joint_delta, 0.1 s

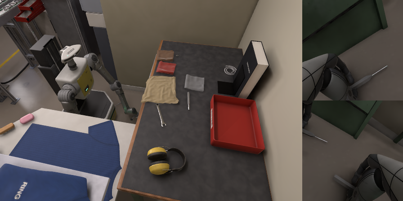R joints 6 17 -52 66 -28 -42 88, 486 -164 4, 1 5 -100, 98 -22 0, 8, tips 17 34 122, 18 68 123, 7 47 80, -11 44 71. L joints 32 5 -79 35 -11 -33 103, 600 47 4, 0 -5 -100, -100 -7 0, 7, tips 17 -34 122, 19 -67 124, 7 -47 80, -11 -44 71. Torso joints 256. Base. Camera 924 -1001 1820, -12 61 -78, 98 18 -1

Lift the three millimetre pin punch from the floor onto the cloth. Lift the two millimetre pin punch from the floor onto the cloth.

R500500500500500500500495t501504500i501495500m500500500r500500500 L500500500500500500500494t501495500i500505500m500500500r500500500 B500500500
